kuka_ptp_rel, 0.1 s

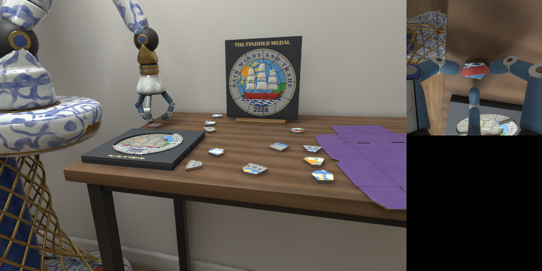R joints -63 31 -27 130 32 25 28, 328 212 21, 0 -1 -100, 95 -32 0, 48, tips 0 -32 133, 28 16 133, -28 16 133. Torso joints 539. Base. Camera 738 -608 246, -27 91 -30, 96 27 -5

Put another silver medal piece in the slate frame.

PTP_REL {A1 0.31, A2 0.29, A3 0.40, A4 -0.04, A5 0.19, A6 -0.30, A7 -0.39}
GRIP(48.2)
